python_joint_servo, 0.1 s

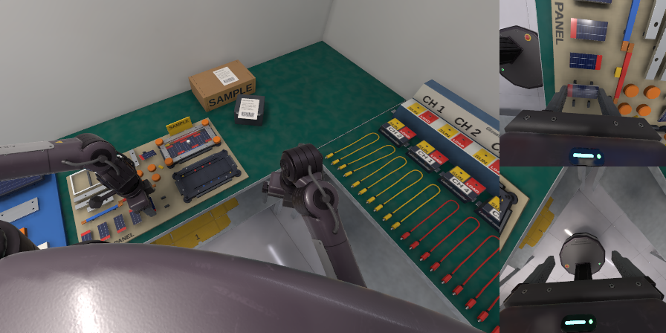R joints 0 0 -32 114 0 -114 32, 373 -33 142, 0 0 -100, 0 -100 0, 110. L joints 72 83 -112 110 -52 -15 66, 313 396 45, 0 0 -100, 72 69 0, 58. Torso joints 825. Camera 120 18 721, 51 11 -85, 21 -98 0
right.servo_j([-0.006, 0.003, -0.562, 1.990, -0.003, -1.983, 0.565])
right.gripper.move(0.110)
left.servo_j([1.255, 1.452, -1.957, 1.924, -0.911, -0.266, 1.152])
left.gripper.move(0.058)
torso.move(0.825)

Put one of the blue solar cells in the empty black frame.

right.servo_j([-0.005, 0.001, -0.560, 1.988, -0.003, -1.983, 0.563])
left.servo_j([1.284, 1.378, -1.912, 1.922, -0.995, -0.259, 1.240])
left.gripper.move(0.054)
